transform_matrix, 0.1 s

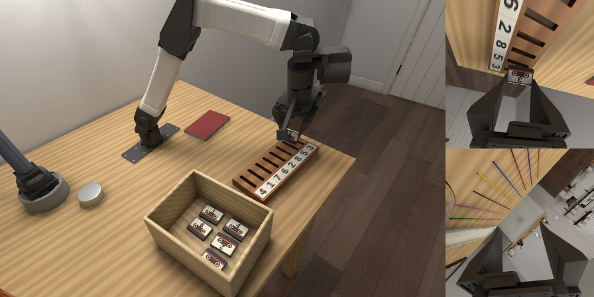R 280 -299 116, 86 8 -50, 24 80 55, 75. L 437 485 79, -4 33 -94, -100 -4 3, 49. Camera 613 -20 493, -47 57 -67, 80 59 -6
right matrix: -0.447 0.243 0.861 0.280 0.597 0.797 0.085 -0.299 -0.666 0.552 -0.502 0.116; gripper: 0.075
left matrix: 0.028 -0.999 -0.041 0.437 -0.944 -0.040 0.327 0.485 -0.328 0.030 -0.944 0.079; gripper: 0.049

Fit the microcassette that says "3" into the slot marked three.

left matrix: -0.092 -0.996 0.006 0.442 -0.859 0.083 0.506 0.499 -0.504 0.042 -0.863 0.076; gripper: 0.039
